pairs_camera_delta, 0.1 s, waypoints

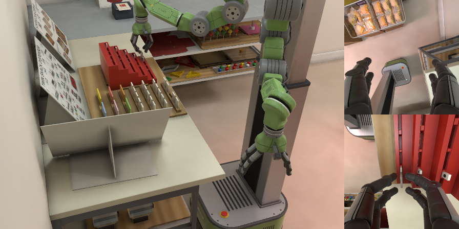R -154 -334 1984, -4 79 61, -95 17 -28, 16, tips 19 -16 147, 18 16 146, -18 16 147, -18 -16 147. L 306 176 1282, -2 80 59, -100 -2 -1, 126, tips 18 74 147, 18 -74 147, -18 -74 147, -18 74 147. Base. Camera 1872, 2 -80 -60

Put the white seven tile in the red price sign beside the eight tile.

R: position x=+30 y=+28 z=-54 rotation rx=+0.0 ry=+0.1 rz=-0.2 grip=+1 thumb thumb_x=+0 thumb_y=+1 thumb_z=+0 index index_x=+0 index_y=+0 index_z=+1 middle middle_x=+0 middle_y=+0 middle_z=+0 ring ring_x=+0 ring_y=+0 ring_z=+0 | L: position x=+1 y=+1 z=+0 rotation rx=+0.5 ry=+0.0 rz=+0.2 | base forward=+0 left=+1 turn_left=+0.0
